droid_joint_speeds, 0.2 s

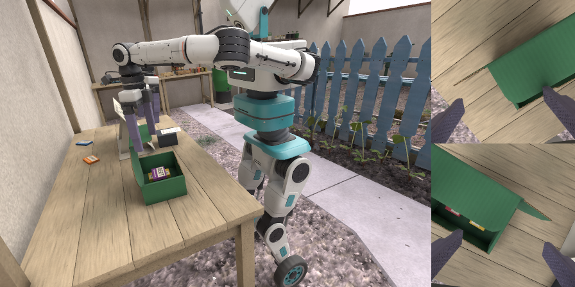R joints 109 29 -100 89 -79 84 -140, 527 -121 264, 15 4 -99, 31 -95 1, 128. L joints 106 15 -102 61 -73 91 -162, 569 102 253, 0 0 -100, -45 -89 0, 125. Torso joints 380. Base. Camera 616 808 510, -35 -85 -40, -91 41 -8

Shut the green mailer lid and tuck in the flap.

[-0.18, -0.15, 0.11, -0.65, -0.13, -0.21, -0.80, 0.00, 0.00, 0.00, 0.00, 0.00, 0.00, 0.00, 0.01, 0.02, 0.000, 0.000, 0.000, 0.00]
